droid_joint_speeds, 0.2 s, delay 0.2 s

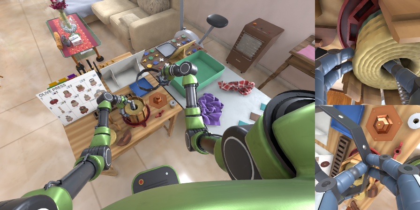R joints 11 15 103 49 -78 126, 639 -204 1102, 30 23 -92, -60 -71 -37, 0, tips 0 -7 145, 12 7 146, -12 7 146. L joints -7 21 66 41 -66 137, 594 56 906, -21 -24 -95, 70 -72 3, 43, tips 0 31 146, 12 -28 146, -12 -29 147. Torso joints 767. Base. Camera 101 -20 1757, 49 -14 -86, -28 -96 0

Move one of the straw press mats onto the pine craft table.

[0.00, 0.00, 0.00, 0.00, 0.00, 0.00, 1.00, 0.000, 0.000, 0.000, 0.000, 0.000, 0.000, 0.000, 0.000, 0.000, 0.00, 0.00, 0.00, 0.00, 0.00, 0.00, 0.82, 0.000, -0.092, -0.032, 0.000, 0.075, -0.016, 0.000, 0.075, -0.017, 0.000, 0.000, 0.000, 0.00]
